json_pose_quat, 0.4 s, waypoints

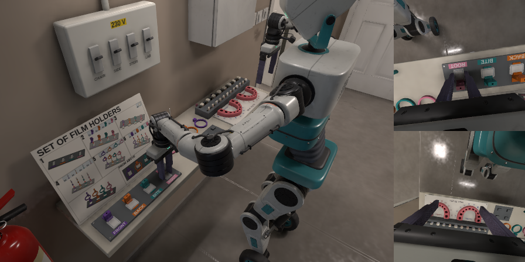R 290 -200 222, 0 0 -100, 0 100 0, 128. L 384 447 22, 0 0 -100, 0 100 0, 31. Base. Camera -111 930 795, 45 -63 -63, -81 -59 2
{"right": {"position": [0.290, -0.200, 0.222], "rotation": [0.000, 0.000, -1.000, 0.000], "gripper": 0.128}, "left": {"position": [0.384, 0.447, 0.022], "rotation": [0.001, 0.001, 1.000, 0.001], "gripper": 0.031}, "base": [0.000, 0.000, 0.000]}

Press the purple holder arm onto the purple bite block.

{"left": {"position": [0.383, 0.448, 0.029], "gripper": 0.040}}
